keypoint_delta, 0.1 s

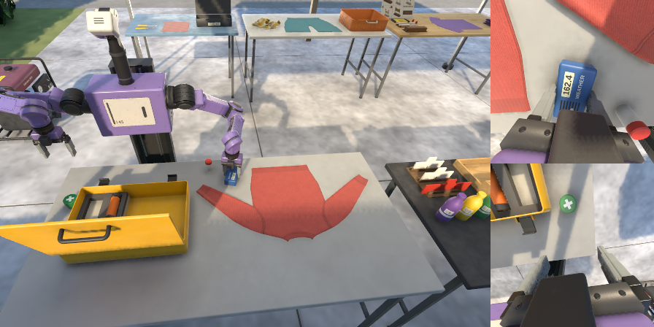R -747 777 831, 0 100 0, -99 0 -14, 94. L -36 970 920, 0 100 0, -99 0 16, 58. Base. Camera 999, 2 70 71, 100 -3 0

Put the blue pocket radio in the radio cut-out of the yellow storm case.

R500500500 L500489500506500499494500501 B500500500
